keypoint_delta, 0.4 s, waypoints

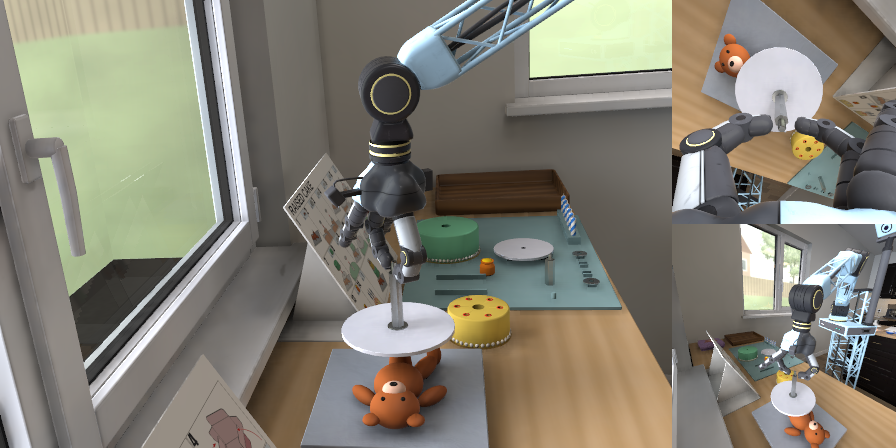R 53 411 1007, -3 100 5, -35 -5 93, 27, tips 0 -26 158, 30 124 158, 0 24 160, -30 125 157. Camera 1398, -3 31 95, 100 9 0

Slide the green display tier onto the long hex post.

R514465556500499502505500495t500500500i500500500m500501500r500500500
